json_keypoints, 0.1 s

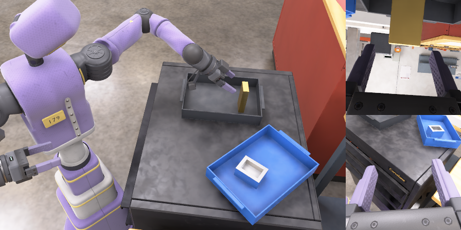R 263 -84 240, 10 98 -18, 96 -5 29, 68. L 273 529 133, 52 58 -63, -74 67 0, 68. Camera 773 -110 856, -52 40 -75, 61 79 0
{"right": {"points": [250.3, -201.5, 261.1, 220.8, -81.8, 227.2, 304.9, -86.2, 252.6]}, "left": {"points": [211.2, 459.8, 208.6, 240.7, 558.5, 132.9, 306.0, 499.7, 132.7]}}

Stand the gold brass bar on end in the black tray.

{"right": {"points": [249.8, -201.7, 260.8, 220.3, -82.0, 227.0, 304.5, -86.5, 252.2]}, "left": {"points": [199.7, 443.6, 226.4, 229.1, 542.3, 150.7, 294.5, 483.4, 150.4]}}
